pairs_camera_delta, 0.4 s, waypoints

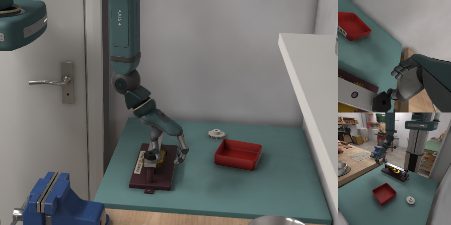R -5 119 1516, -3 93 37, 95 14 -27, 35, tips 9 27 123, 21 76 126, 4 76 125. Camera 775, 3 -93 -37

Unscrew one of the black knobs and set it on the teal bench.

position x=-11 y=-7 z=+20 rotation rx=+0.2 ry=-1.5 rz=-0.3 grip=+8 thumb thumb_x=+12 thumb_y=-8 thumb_z=+2 index index_x=+0 index_y=+0 index_z=+0 middle middle_x=+0 middle_y=+0 middle_z=+0
